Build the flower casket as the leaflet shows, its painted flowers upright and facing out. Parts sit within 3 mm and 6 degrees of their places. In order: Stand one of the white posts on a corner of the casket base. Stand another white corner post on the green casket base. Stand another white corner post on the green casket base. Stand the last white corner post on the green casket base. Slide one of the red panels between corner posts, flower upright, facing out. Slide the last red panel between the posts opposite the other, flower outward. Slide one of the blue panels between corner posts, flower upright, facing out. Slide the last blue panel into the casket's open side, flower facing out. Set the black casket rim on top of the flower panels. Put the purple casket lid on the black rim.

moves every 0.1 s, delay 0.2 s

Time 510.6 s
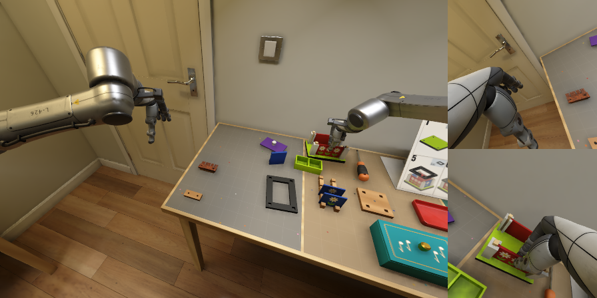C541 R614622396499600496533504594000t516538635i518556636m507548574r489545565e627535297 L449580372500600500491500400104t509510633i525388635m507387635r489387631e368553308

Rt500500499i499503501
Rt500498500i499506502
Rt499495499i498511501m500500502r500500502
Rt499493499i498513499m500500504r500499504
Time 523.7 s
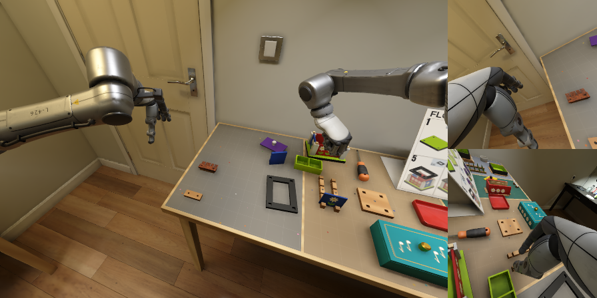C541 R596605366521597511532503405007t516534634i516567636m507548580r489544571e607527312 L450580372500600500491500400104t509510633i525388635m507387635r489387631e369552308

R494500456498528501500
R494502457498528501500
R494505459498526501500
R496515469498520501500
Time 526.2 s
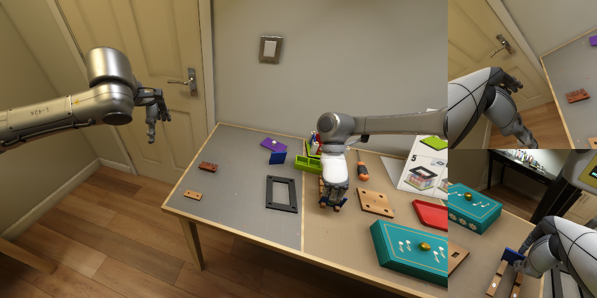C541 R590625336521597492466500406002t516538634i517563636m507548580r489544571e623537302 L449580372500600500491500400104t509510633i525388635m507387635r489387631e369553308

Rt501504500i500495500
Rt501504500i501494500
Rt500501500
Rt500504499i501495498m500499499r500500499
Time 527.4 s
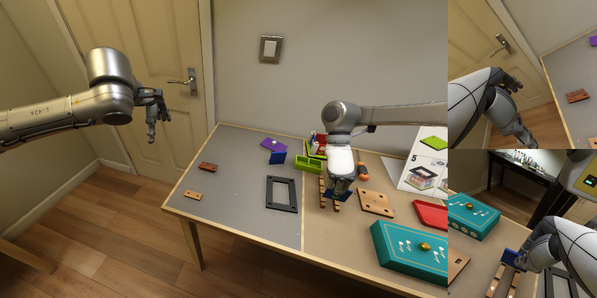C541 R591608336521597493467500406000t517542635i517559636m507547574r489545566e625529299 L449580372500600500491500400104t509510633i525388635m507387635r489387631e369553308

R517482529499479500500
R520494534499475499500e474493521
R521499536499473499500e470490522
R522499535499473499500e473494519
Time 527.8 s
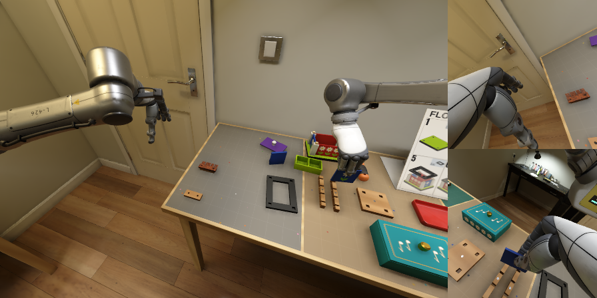C541 R597601347522598497493499400000t517542635i517559636m507547574r489545566e618525303 L449580372500600500491500400104t509510633i525388635m507387635r489387631e369553308

R522499535500473499500
R522499536500473499500
R523499536500472498500
R523500536500472498500
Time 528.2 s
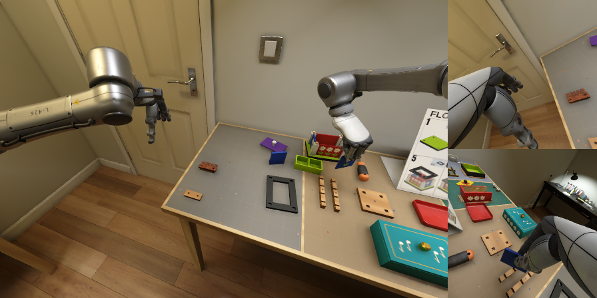C541 R607601363521598504532497405000t517542635i517559636m507547574r489545566e610523310 L449580372500600500491500400104t509510633i525388635m507387635r489387631e369552308

R523500535501473499500
R523500535501473499500
R523500535500472498500
R523500535500472498500
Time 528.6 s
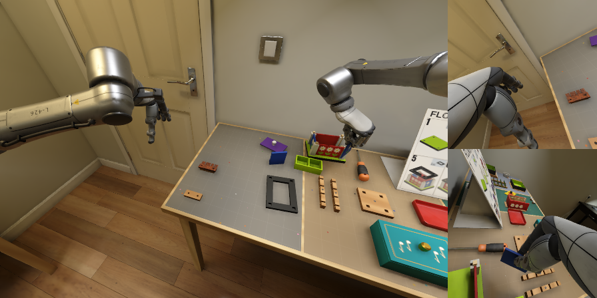C541 R617601378518598512566497425000t517542635i517559636m507547574r489545566e605524313 L449580372500600500491500400104t509510633i525388635m507387635r489387631e369552308

R523500536501473498500
R523500536501473499500
R520503530501476499500
R515508521501483499500
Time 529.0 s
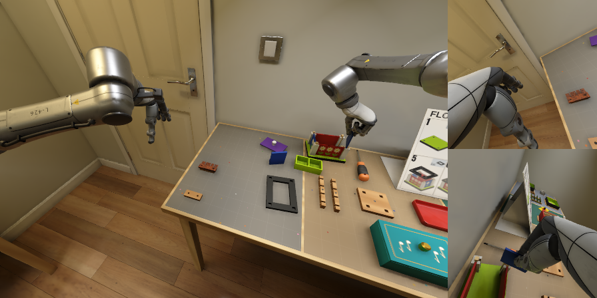C541 R627601394513598517590495457000t517542635i517559636m507547574r489545566e604526314 L449580372500600500491500400104t509510633i525388635m507387635r489387631e369552308

R509509512501490499500
R503505504
R500501500
hold
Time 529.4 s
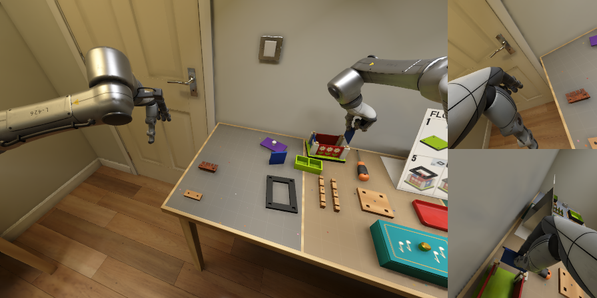C541 R631604401511597519596495473000t517542635i517559636m507547574r489545566e604529315 L449580372500600500491500400104t509510633i525388635m507387635r489387631e368552308

hold
R501501498502498502500
R502502498502497504500
R502504498
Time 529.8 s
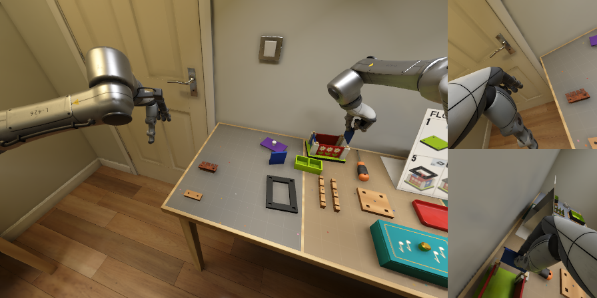C541 R631605401509597521597497474000t517542635i517559636m507547574r489545566e606529314 L449580372500600500491500400104t509510633i525388635m507387635r489387631e369552308

R500507499501500502500
R499509499
R500508499500500500500
R500504498
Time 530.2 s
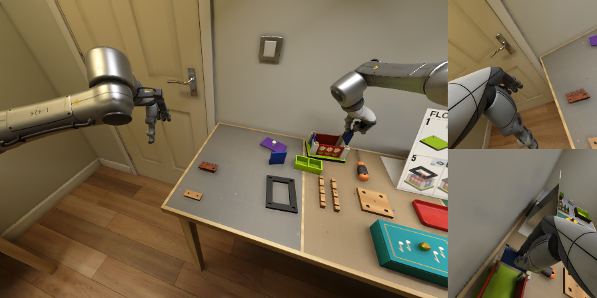C541 R631608401506597522597499475000t517542635i517559636m507547574r489545566e607530313 L449580372500600500491500400104t509510633i525388635m507387635r489387631e368552308

hold
hold
R500499499
hold
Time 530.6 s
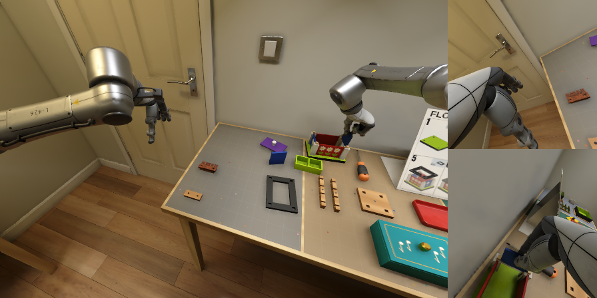C541 R631609401507597522597499475000t517542635i517559636m507547574r489545566e607531314 L449580372500600500491500400104t509510633i525388635m507387635r489387631e368552308

R500500499
R500506498
R499514498
R499520499
R500523499
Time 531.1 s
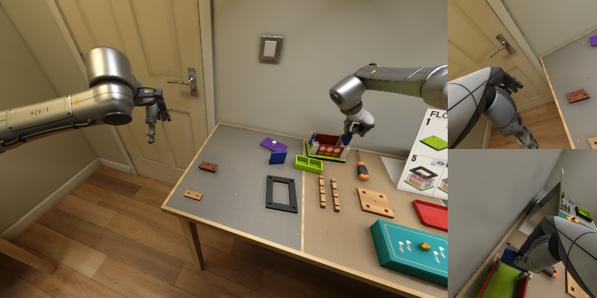C541 R631611401507597522597499475000t517542635i517559636m507547574r489545566e607533314 L449580372500600500491500400104t509510633i525388635m507387635r489387631e369552308

R500522498
R500519498500500500500
R500510498
hold
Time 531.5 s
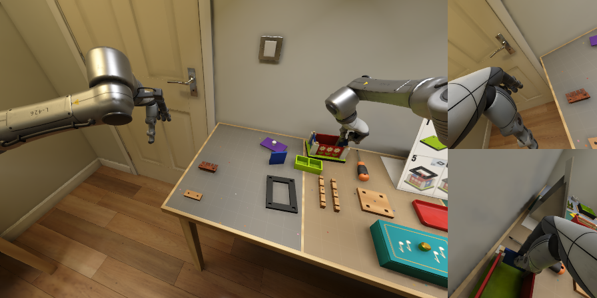C541 R631621401507597522597499475000t517542635i517559636m507547574r489545566e606539316 L449580372500600500491500400104t509510633i525388635m507387635r489387631e368552308

hold
hold
Rt501505499i501495499
Rt500502500i500498500
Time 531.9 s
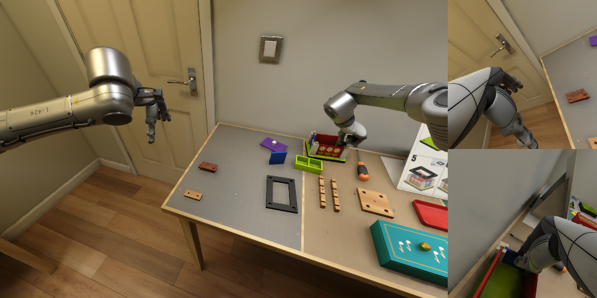C541 R631623401507597522597499475000t517541635i517558636m507547574r489545566e606539316 L449580372500600500491500400104t509510633i525388635m507387635r489387631e369552308

Rt500499500i500500499
R500500499i500500499
Rt500499500i500502500
Rt500500499
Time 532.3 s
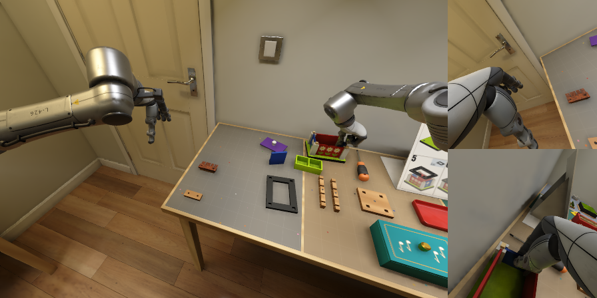C541 R631623401507597522597499475000t516539635i518557636m507547574r489545566e606539316 L449580372500600500491500400104t509510633i525388635m507387635r489387631e369552308

Rt500498499i499507500
Rt499495499i498512499m500500502r500500502
Rt499494499i498512498m500500504r500499503
Rt499497500i499506500m500499504r500499504
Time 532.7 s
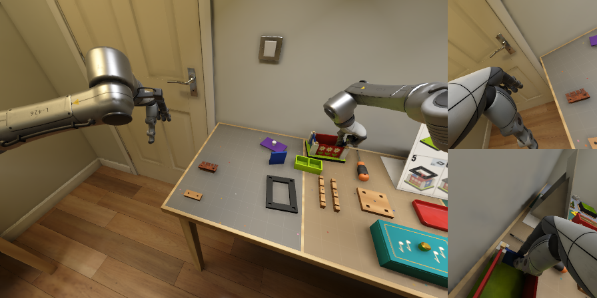C541 R631623401507597522597499475002t516536635i517562636m507547575r489545566e606539316 L449580372500600500491500400104t509510633i525388635m507387635r489387631e368552308

R500497499i500501500m500500502
R500488499t500501500i500498500m500500502r500500502
R499478498
R498467497
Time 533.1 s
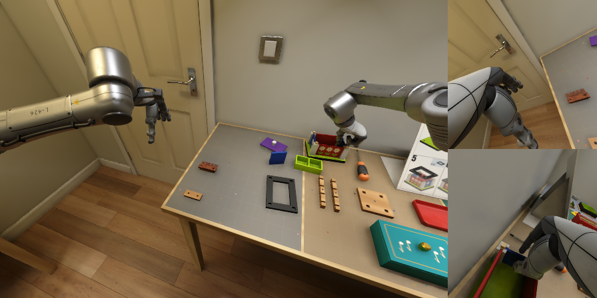C541 R631620401507597522597499475008t516534634i516568635m507547579r489544571e606538315 L449580372500600500491500400104t509510633i525388635m507387635r489387631e368552308

R496462496
R493470494499500500500
R489483493
R493492495
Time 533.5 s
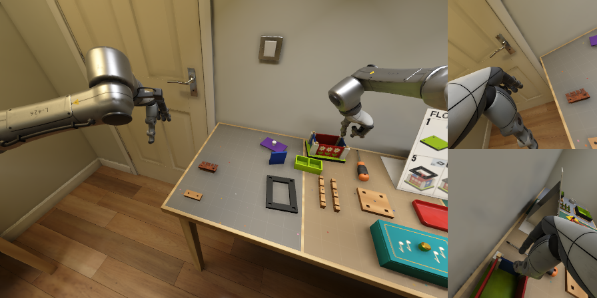C541 R629607399507597522597499475007t516534634i517567635m507547580r489544571e607529313 L449580372500600500491500400104t509510633i525388635m507387635r489387631e369552308

hold
hold
hold
hold
Rt499496501i499506502
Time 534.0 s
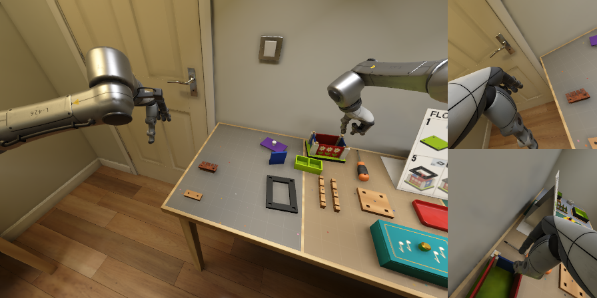C541 R628606399507597521597499475007t516534634i517567635m507547580r489544571e608528312 L449580372500600500491500400104t509510633i525388635m507387635r489387631e368552308

R499499499t497482503i499521503
Rt495468501i499533501
Rt494464498i500535497
Rt496474496i501523496
hold
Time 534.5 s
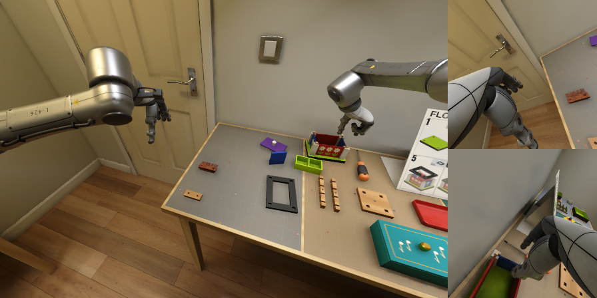C541 R627606399507598521597499475055t511503636i515602637m507547580r489544571e607528313 L449580372500600500491500400104t509510633i525388635m507387635r489387631e369552308

hold
hold
R489499492499500501500t500503500i500495501
R476499485498500501500t501506501i500492501
